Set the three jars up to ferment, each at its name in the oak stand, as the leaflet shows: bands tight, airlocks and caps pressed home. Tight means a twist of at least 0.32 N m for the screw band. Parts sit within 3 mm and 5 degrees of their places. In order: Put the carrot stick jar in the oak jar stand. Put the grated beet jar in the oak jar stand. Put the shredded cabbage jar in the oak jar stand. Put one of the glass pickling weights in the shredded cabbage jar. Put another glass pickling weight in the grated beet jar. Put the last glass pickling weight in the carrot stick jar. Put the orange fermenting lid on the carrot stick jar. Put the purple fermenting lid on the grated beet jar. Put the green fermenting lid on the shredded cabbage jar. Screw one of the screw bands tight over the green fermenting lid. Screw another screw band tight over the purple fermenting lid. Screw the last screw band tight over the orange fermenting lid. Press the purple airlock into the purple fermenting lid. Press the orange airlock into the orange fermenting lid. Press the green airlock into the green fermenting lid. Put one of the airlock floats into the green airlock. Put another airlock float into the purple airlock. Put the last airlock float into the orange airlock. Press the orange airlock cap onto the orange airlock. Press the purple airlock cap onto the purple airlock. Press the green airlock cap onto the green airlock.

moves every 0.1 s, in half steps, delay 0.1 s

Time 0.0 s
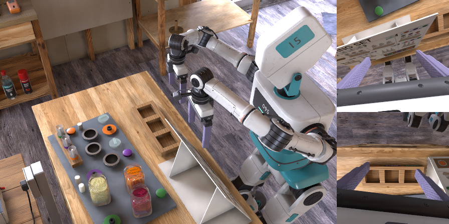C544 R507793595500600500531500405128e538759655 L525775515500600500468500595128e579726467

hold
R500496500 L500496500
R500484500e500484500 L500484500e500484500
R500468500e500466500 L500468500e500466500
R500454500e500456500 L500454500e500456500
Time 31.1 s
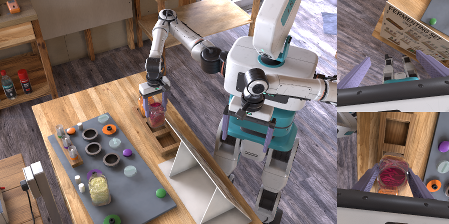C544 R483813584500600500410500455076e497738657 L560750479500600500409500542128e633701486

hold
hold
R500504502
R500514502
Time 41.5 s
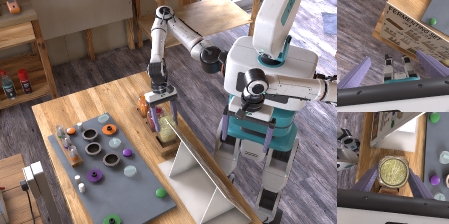C544 R495813560515594469410500456076e494732653 L560750479500600500409500542128e633700486

R500512502
R502518502
R502520502500498500500
R500526500
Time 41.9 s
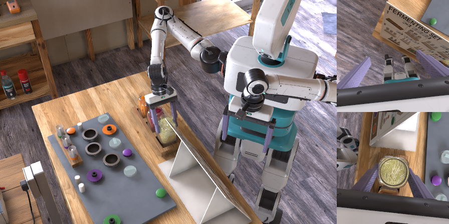C544 R495816560515594469410500456076e493732653 L560750479500600500409500542128e633700486

R500528500500500500500
R500522500
R500512502
R500504502
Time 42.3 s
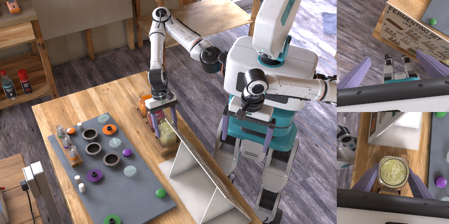C544 R495822560515594469411500455076e491732651 L560750479500600500409500542128e633700486

hold
hold
R502502500500500500516
hold
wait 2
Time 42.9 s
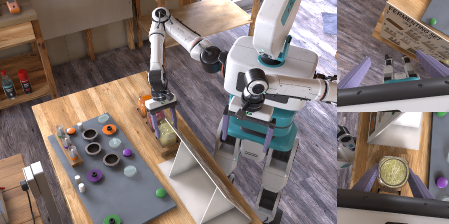C544 R495823560515594470411500455076e490732650 L560750479500600500409500542128e633700486

R500502500
hold
R500498500
R500488500
R500474500
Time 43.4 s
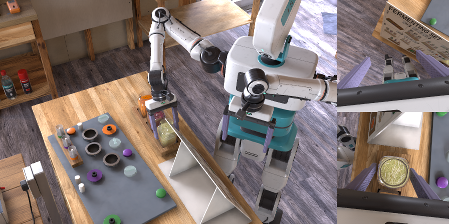C544 R495823560515594470411500455092e490732650 L560750479500600500409500542128e633700486

R500452500
R500434500e521504519
R500430500
R498434498500498500500
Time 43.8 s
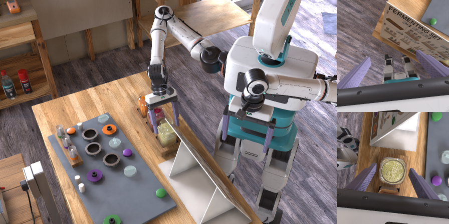C544 R495813560515594469410500455092e494732653 L560750479500600500409500542128e633701486

R492444492502484500500
R485458483504470502500
R474478468504462502500
R464494458504462502460
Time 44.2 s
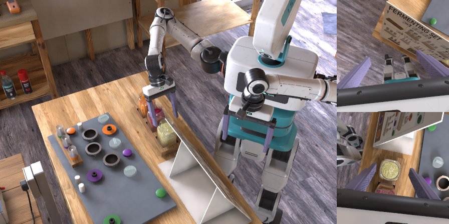C544 R493801558517595472416499445092e491734651 L560750479500600500409500542128e633701486

R459502451504462502500
R457506451504462502500
R457510451504464504500
R457514453502464506500
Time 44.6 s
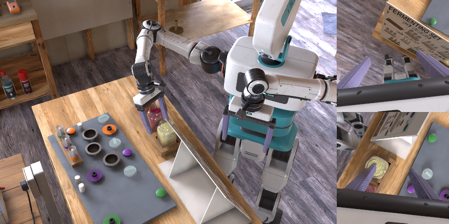C544 R485800548523595481436501423092e477741636 L560750479500600500409500542128e633701486

R459522455502464506500
R460530458502464506500
R462536458502462506500
R462540460502462506500
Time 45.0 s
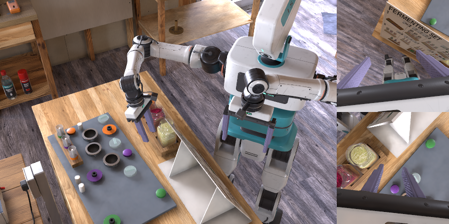C544 R476805538524596490460501408052e469749619 L560750479500600500409500542128e633701486

R462542462500464506500
R462542462500464506500
R462544462500462508500
R462544460500462508500e498518440
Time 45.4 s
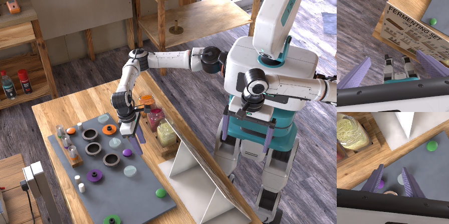C544 R468814530523597497488500401052e466757605 L560750479500600500409500542128e633701486

R462544460500464506500
R462540462498464506500
R468538468498468506500
R474528472498476506500
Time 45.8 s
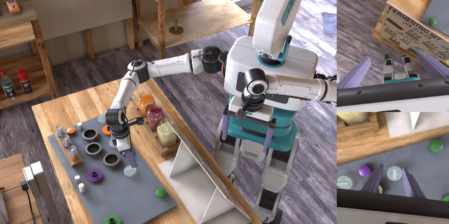C544 R460824521520598504516500401052e466761591 L560750479500600500409500542128e633700486

R485516483498486504500
hold
R498500502500500502500
hold
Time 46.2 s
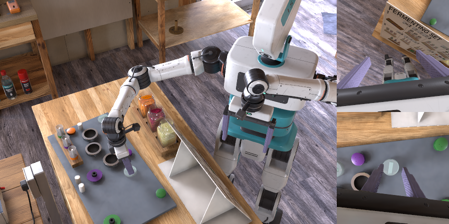C544 R456828517517598505528500404052e467763586 L560750479500600500409500542128e633700486

hold
R500504506
R499512510500502500478
R500522508
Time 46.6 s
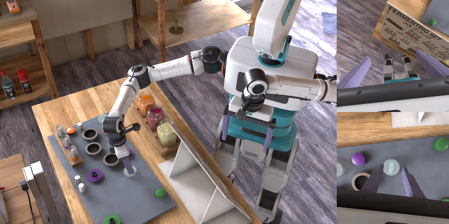C544 R456828518517598505528500404052e467763587 L560750479500600500409500542128e633700486

R500528502
R500520500
hold
hold
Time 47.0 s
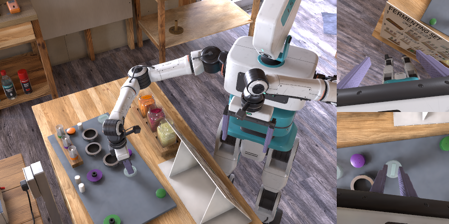C544 R456833519517598505527500404030e467764588 L560750479500600500409500542128e633700486

R500498500500500500470
hold
hold
hold
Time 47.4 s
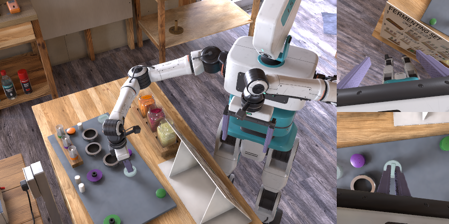C544 R456833519517598505527500404011e467764588 L560750479500600500409500542128e633700486

hold
R500490500
R500478500
R500472500
R500476500
R500486500
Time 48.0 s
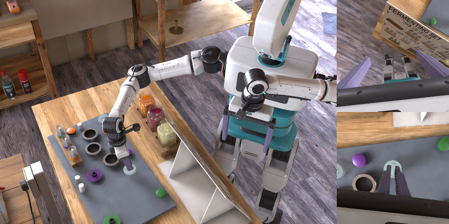C544 R456829519517598505527500404011e467763588 L560750479500600500409500542128e633700486

hold
hold
hold
R511486511500504500500
R523470523500512500500
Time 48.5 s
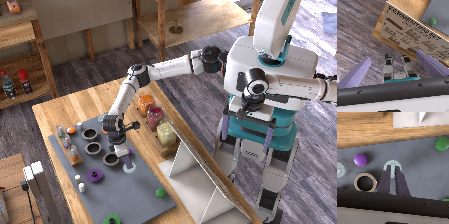C544 R456827519517598505527500404011e466763588 L560750479500600500409500542128e633700486

R536450540500522500500
R547434551500528498500
R553428557500530498500
R557428559500530498500
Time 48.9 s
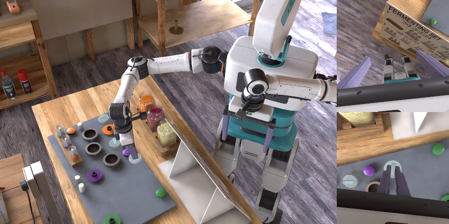C544 R463817527517599502513500401011e466758599 L560750479500600500409500542128e633700486

R559430560502530498500
R558432562502530498500
R558446564500530498500
R562462568500532498500
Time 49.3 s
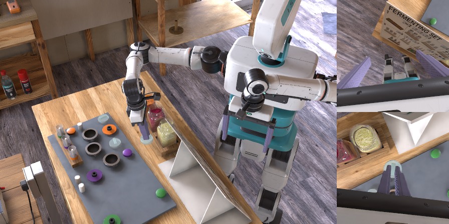C544 R476802540516599498490500401011e467750615 L560750479500600500409500542128e633700486

R568484572500532496500
R568500572500530496500e545468587
R557506559500522498500e542478567
R538506540500516498500e533482546
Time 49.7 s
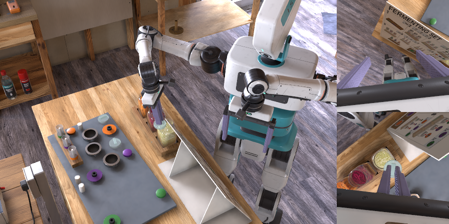C544 R490798556516599494467499406011e475742634 L560750479500600500409500542128e633701486

R519504519
hold
R500500500
hold
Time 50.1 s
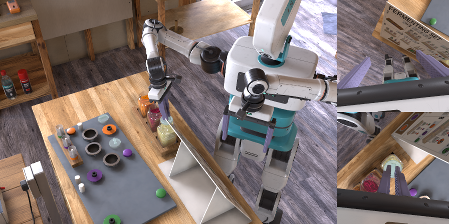C544 R495799561516598493460500408011e480740640 L560750479500600500409500542128e633701486

hold
R500506500
R500512500
R500520502
R500526500
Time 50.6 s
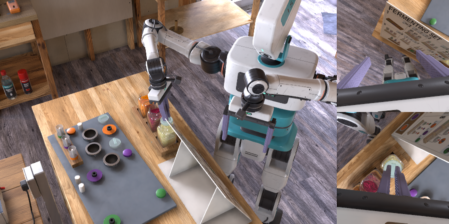C544 R495800561516598493460500408011e480740640 L560750479500600500409500542128e633701486

R500536500
R500542500
R500534500
R500520500
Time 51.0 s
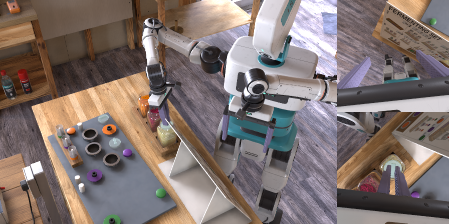C544 R495808561516598493460500408011e480739641 L560750479500600500409500542128e633700486

R500508500
R500502500
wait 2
R500502500500500500514
R500502500500500500511
hold
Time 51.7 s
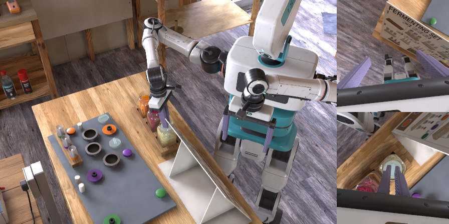C544 R495810561516598493460500408011e480739641 L560750479500600500409500542128e633701486

hold
hold
hold
R500494500
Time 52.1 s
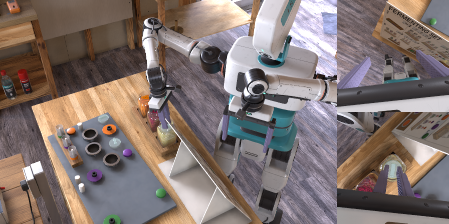C544 R495811561516598493460500408022e480739641 L560750479500600500409500542128e633701486

R500484500
R500470500
R500456500
R492452500502506502500
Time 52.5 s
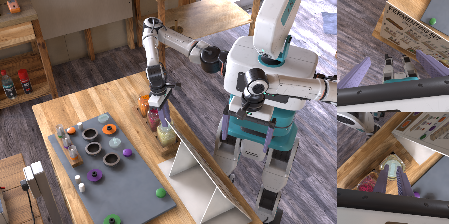C544 R495807561516598493460500408022e480739641 L560750479500600500409500542128e633701486

R480458497504516506500
R462476496506522508500
R442496495506526508500
R424512493506528508530
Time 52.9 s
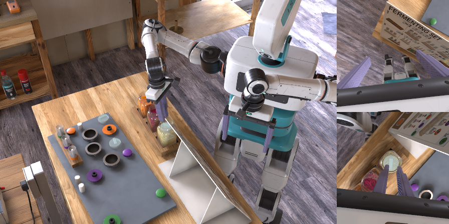C544 R490798561511599494451500413022e479740639 L560750479500600500409500542128e633701486

R414522495507530510500
R414530495509530511500
R416540495509530511500
R420548495509532511500
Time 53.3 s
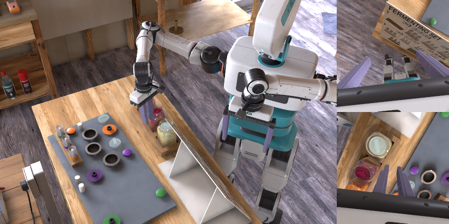C544 R473803559504600498433501426030e477740636 L560750479500600500409500542128e633700486

R422552495509532511500
R424554495509530511500
R424554495509530511500
R424556495512532509500
